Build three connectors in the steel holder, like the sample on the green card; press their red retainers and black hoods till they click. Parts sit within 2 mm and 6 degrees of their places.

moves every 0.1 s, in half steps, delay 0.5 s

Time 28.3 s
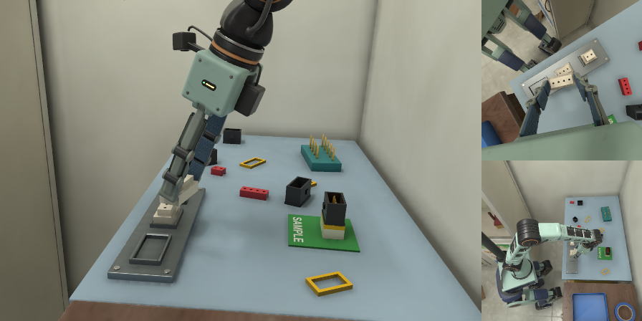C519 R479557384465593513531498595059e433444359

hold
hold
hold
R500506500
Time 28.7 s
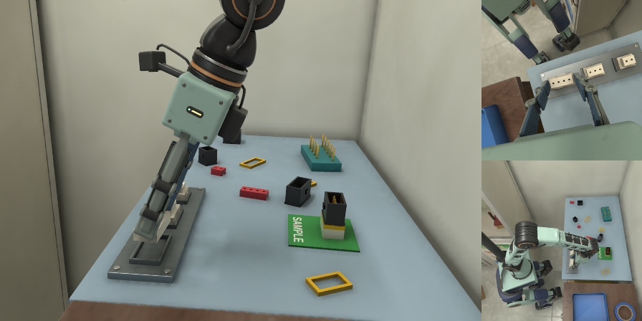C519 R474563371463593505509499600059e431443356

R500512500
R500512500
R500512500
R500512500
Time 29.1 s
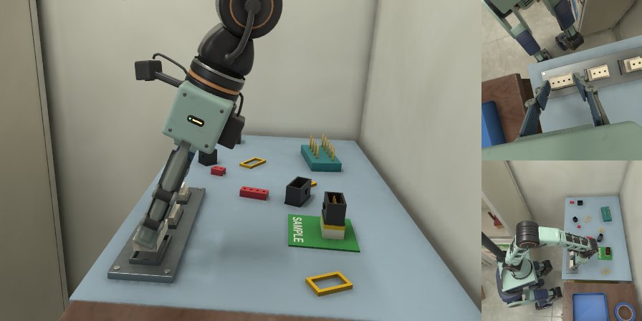C519 R474565370464593503505499600059e432444357

R500512500
hold
hold
hold
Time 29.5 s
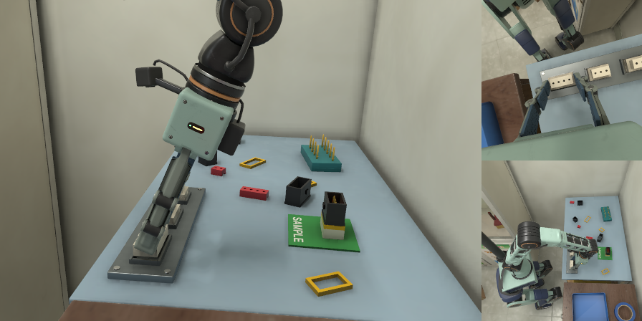C519 R474567370463593503505499600059e433444357

R500500500500500500512
hold
hold
hold
hold
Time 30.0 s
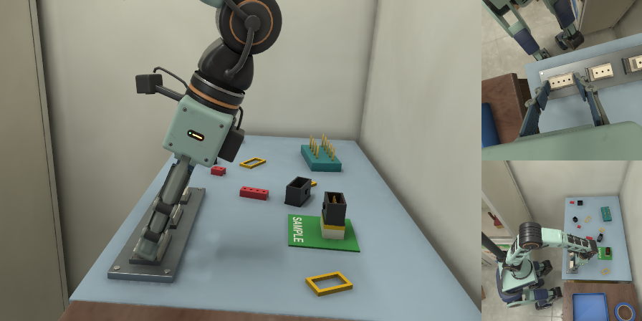C519 R474569370463593503505499600059e434445356

hold
hold
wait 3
R500466500
R506432506500502500500
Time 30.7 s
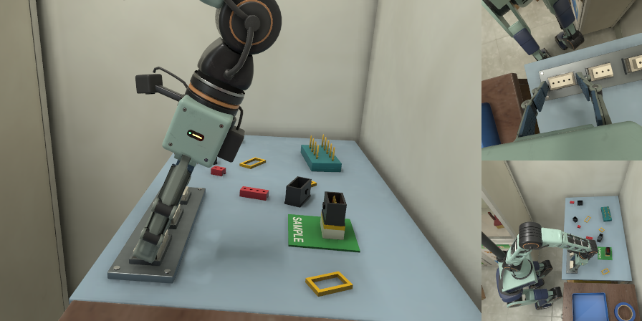C519 R474569370463593503505499600071e434445356

R526426531499512496500
R550444558494522492474
R568468579493526490500
R578490592494526489500
R581502595494526489500
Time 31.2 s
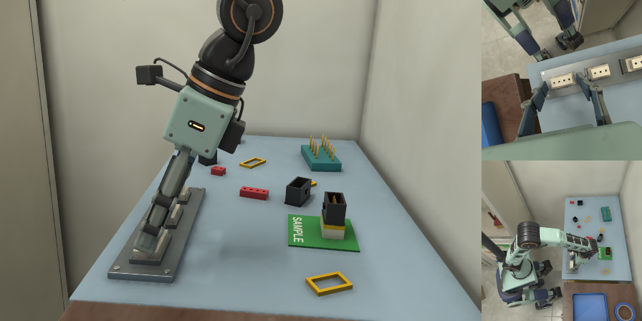C519 R474564370464593503505499600071e433444357

R581502597494526489500
R581500597494528486500
R579502596494528486500
R581502597494528486500
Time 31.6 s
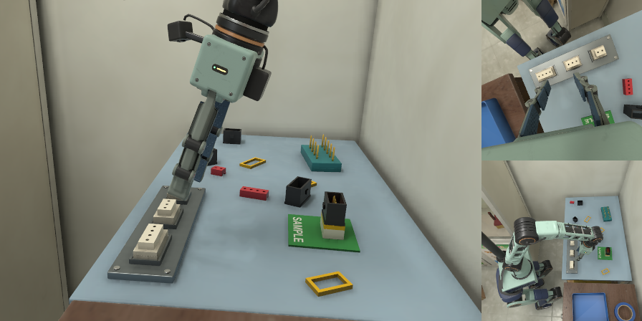C519 R485553384470595505521502598052e431443360

R584502597494528486500
R582500596496526484500
R581504595496526484500
R579514593496528484500
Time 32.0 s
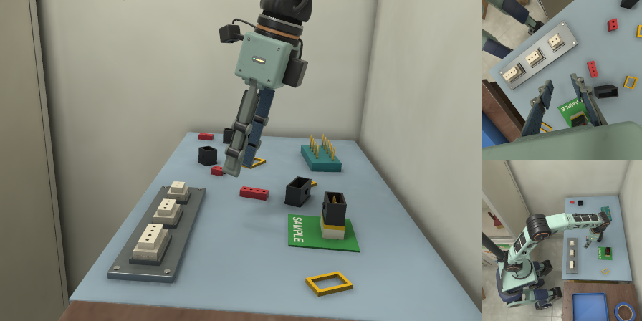C519 R502553404479598505540504591045e441449369

R572526586494528486500
R551546559496524487500
R526564528497520489500
R511558508499512490500
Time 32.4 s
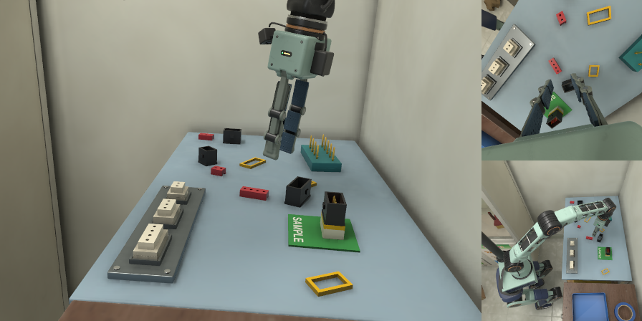C519 R519553425489599504558503581045e450460381

R504542501
R503522500
hold
hold
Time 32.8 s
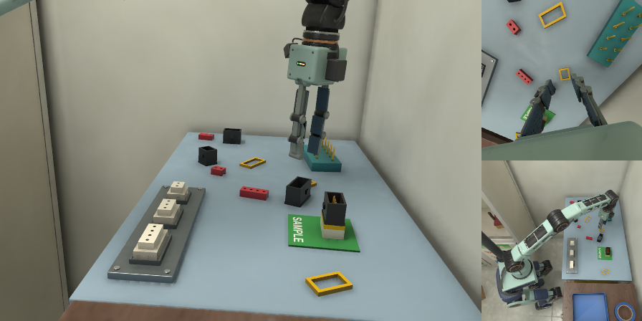C519 R532560440498600501572501569045e458476395

hold
R499510499
R499518499
R500522500501502501500
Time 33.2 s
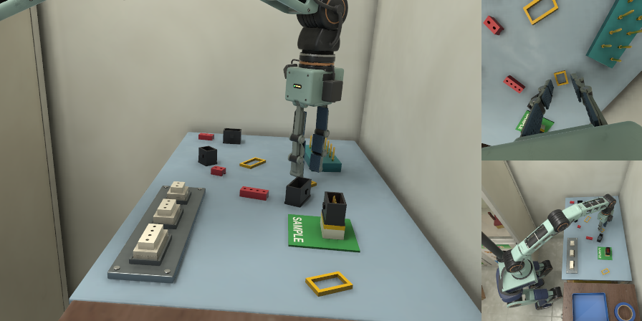C519 R533568441501600501575499566045e458478396

R500520500
R500514500500500500500
R497510500
hold
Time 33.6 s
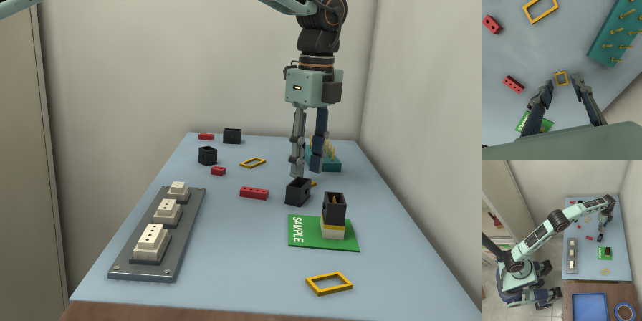C519 R532569441501600501575499566045e458478396

hold
hold
R500500500500500500460
R500500500500500500460
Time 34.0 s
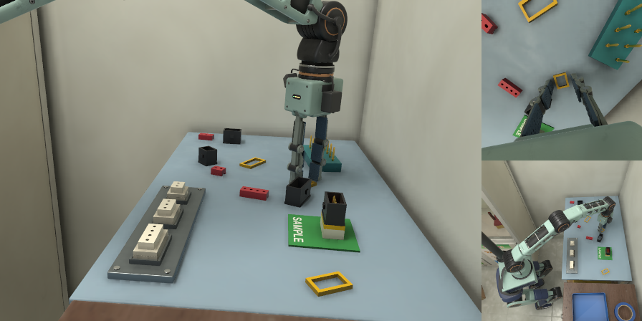C519 R532573441500600501575499566045e459480396

R500500500500500500460
R500500500500500500463
hold
hold
hold
